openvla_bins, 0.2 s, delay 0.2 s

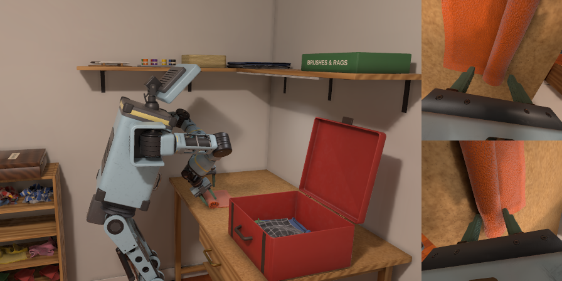R -2 328 1999, 53 79 32, 81 -58 10, 47. L -23 269 2172, 5 97 22, -96 11 -25, 73. Base. Camera 767, 2 -98 -21

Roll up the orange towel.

128 128 128 128 128 128 108 125 129 127 133 132 109 179 128 128 128
